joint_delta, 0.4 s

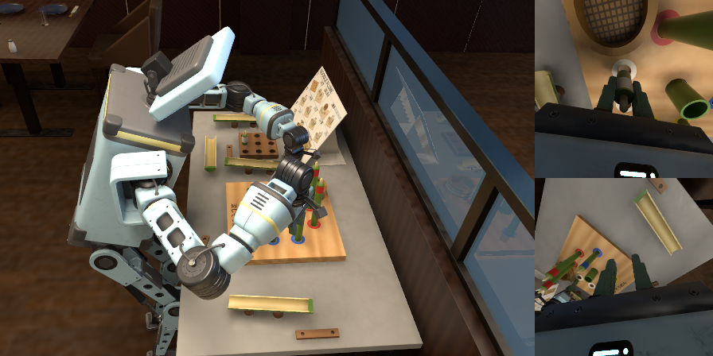R joints 112 75 -63 111 -80 105 -98, 431 -396 320, 14 11 -98, -68 -71 -18, 26. L joints 104 13 -91 75 83 -85 40, 546 40 92, -1 -1 -100, -38 -93 1, 25. Torso joints 441. Base. Camera 134 -1195 1193, 19 74 -64, 98 -21 5

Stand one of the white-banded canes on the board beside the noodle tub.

L469493490480476526491476 B500500500
